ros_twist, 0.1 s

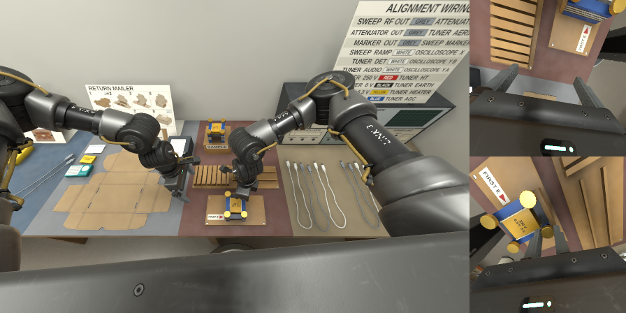R 368 -61 89, 1 0 -100, 95 -31 1, 24. L 404 151 122, -2 -21 -98, -100 8 0, 110. Base. Head -4 54. Camera 124 -5 687, 58 -5 -81, -8 -100 0

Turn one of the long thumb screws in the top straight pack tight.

right_twist: {linear: {x: 0.004, y: 0.000, z: 0.000}, angular: {x: -0.01, y: 0.04, z: -2.06}}
right_gripper: {position: 0.013}
left_twist: {linear: {x: 0.000, y: 0.000, z: 0.000}, angular: {x: 0.00, y: 0.00, z: 0.00}}
left_gripper: {position: 0.110}
cmd_vel: {linear: {x: 0.000, y: 0.000}, angular: {z: 0.00}}
head: {pan: 0.00, tilt: 0.00}
